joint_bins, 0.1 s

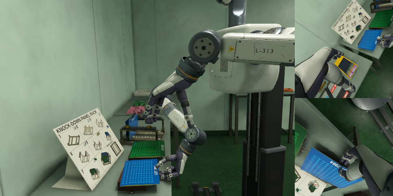R joints 51 6 -116 92 14 -88 -55, 422 -11 866, 93 -24 -27, -26 7 -96, 18, tips 15 30 124, 24 63 125, 6 64 125, -10 40 65, -21 39 59. L joints 55 77 -51 116 96 -61 -17, 476 294 1174, 0 -1 -100, -64 77 0, 96, tips 15 12 123, 21 -106 124, 4 -106 125, -13 -107 122, -28 -104 102. Torso joints 873. Base. Camera 678 834 1336, -24 -96 -16, -97 25 -5

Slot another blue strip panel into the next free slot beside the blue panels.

128 128 128 128 128 128 128 50 128 128 129 128 128 128 128 128 128 128 128 128 128 128 128 128 128 128 128 128 128 128 255 128 128 128 128 128 128 128 128 128 128 128 128 128 128 128 128 128 128 128
